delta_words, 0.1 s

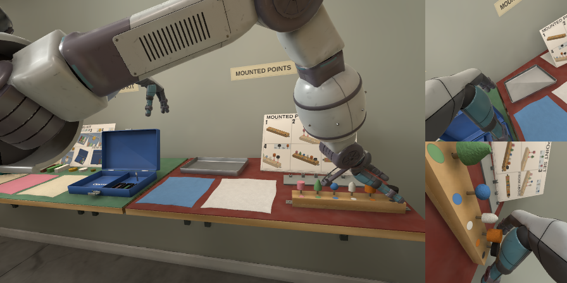R 520 347 671, 73 64 -24, 31 1 95, 118, tips 21 -11 153, 29 129 154, 6 126 155. L -254 60 1028, 0 100 0, -32 0 -95, 119, tips 22 14 152, 30 -130 154, 6 -130 154. Base. Camera 412, -2 21 98, 100 9 0

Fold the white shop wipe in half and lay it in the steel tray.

R right 0 open 1t500497499i500501500m500504499 L right 0 B500500500
